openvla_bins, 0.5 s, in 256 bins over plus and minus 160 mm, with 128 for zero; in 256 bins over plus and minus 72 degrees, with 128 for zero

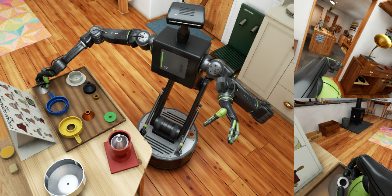R -679 -68 1569, -29 88 37, -85 -42 33, 14, tips 18 26 107, 17 65 108, 7 43 72, -10 40 63, -21 39 57. L 283 135 979, -64 75 -13, -65 -45 62, 96, tips 15 12 123, 21 -106 124, 4 -106 125, -13 -107 122, -28 -104 102. Base. Camera 1965, 3 -65 -76

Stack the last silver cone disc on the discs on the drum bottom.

130 117 114 128 128 128 0 128 128 128 129 126 127 128 128 124 128 128 124 128 128 125 128 128 128 128 128 128 255 128 128 128 128 128 128 128 128 128 128 128 128 128 128 128 128 128 128
